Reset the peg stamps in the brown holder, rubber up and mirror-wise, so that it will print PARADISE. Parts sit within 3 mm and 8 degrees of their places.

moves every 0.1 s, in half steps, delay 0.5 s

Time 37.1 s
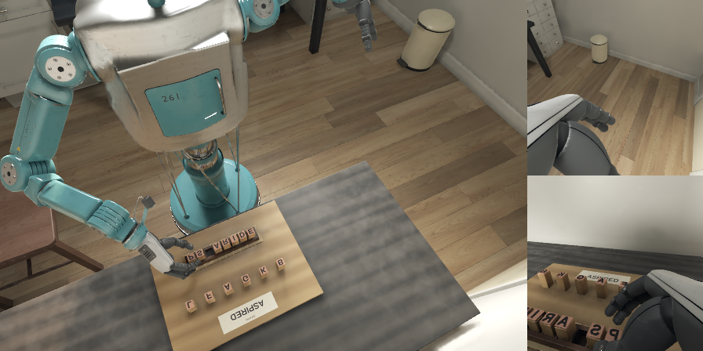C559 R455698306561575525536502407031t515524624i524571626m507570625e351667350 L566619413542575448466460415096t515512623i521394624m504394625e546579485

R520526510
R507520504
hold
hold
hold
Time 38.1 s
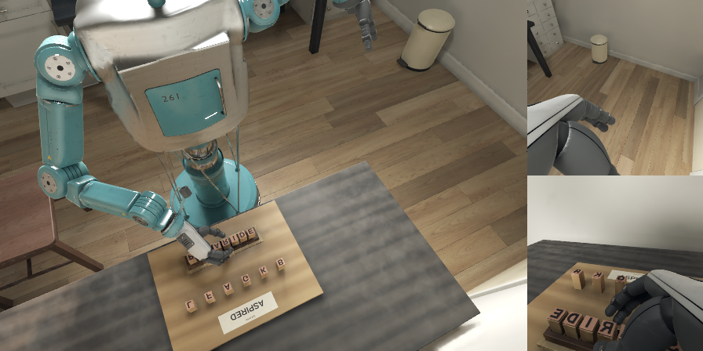C559 R474703315561575528539503408031t515524624i524570625m507570625e368677351 L566619413542575448466460415096t515512623i521394624m504394625e546579485

Ri500496500m500495500
R500500500500500500500t500499500i500496500m500500499
R500500500i500496500m500500499
R500492500i500496500
R500482500t500505499i499500500m500498500
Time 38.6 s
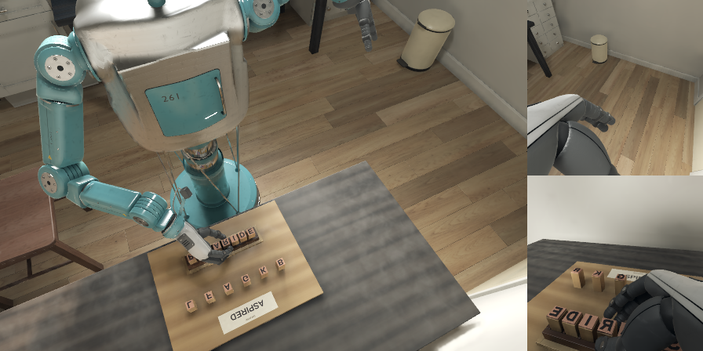C559 R474704315561575528538503408020t515529624i524565625m506563625e368677352 L566619413542575448466460415096t515512623i521394624m504394625e546579485

R500468500t501513497i499498499m500495499
R500458500t502519495i499494498m500492497
R500450500t502518494i499492497m499491496e498486479
R498452499i499490497m499490496
R490462497496500501500
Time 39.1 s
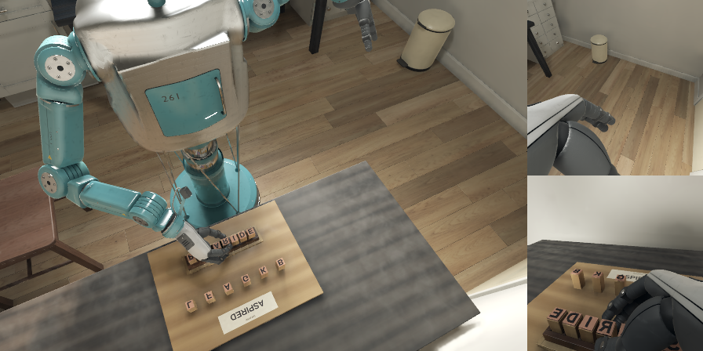C559 R474702315561574528538503408018t515528625i524560625m506563625e368677352 L566619413542575448466460415096t515512623i521394624m504394625e546579485

R481474494491500501500t501517495
R466486489484500503500i498491497
R456498486480498504500
R460504488482498505500
R471504491486500504500
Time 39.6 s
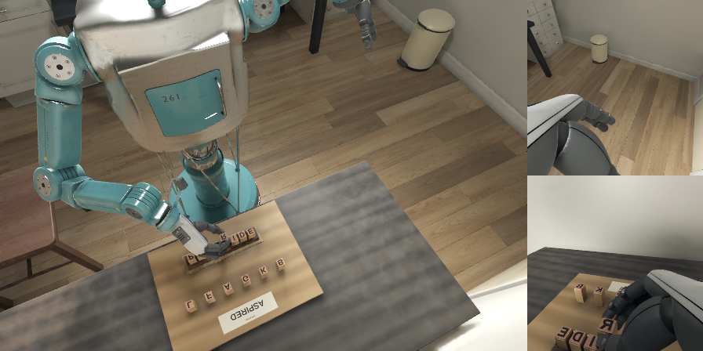C559 R474691315561574528538503408015t516532624i524561625m506562625e368674348 L566619413542575448466460415096t515512623i521394624m504394625e546579485

R485502495
hold
hold
hold
R500508500496498499500
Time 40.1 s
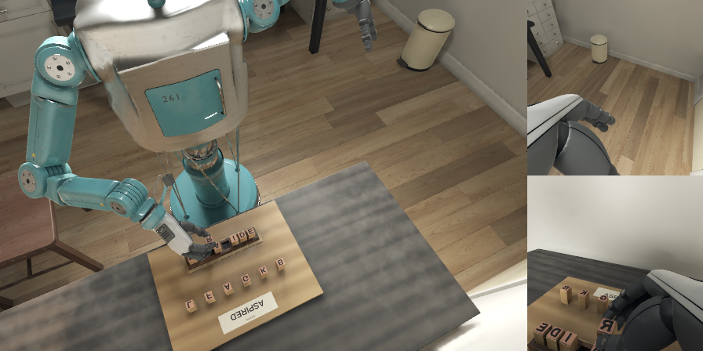C559 R465689311558580517539491408015t515531624i523561625m506561625e360671348 L566619413542575448466460415096t515512623i521394624m504394625e546579485

R499518502494496498500
R498528499496496499500
R499532497
R499530497
R500524500
R499516502
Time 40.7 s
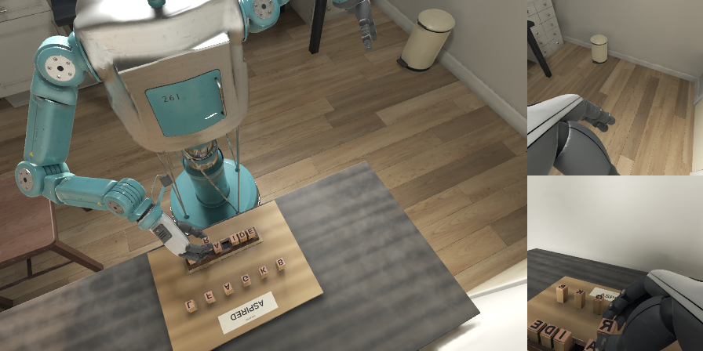C559 R464690311558580515539489409015t515531624i523561625m506561625e358671349 L566619413542575448466460415096t515512623i521394624m504394625e546579485

R499510502
R500506500
R500504500
R501504503
R503504505501500498500
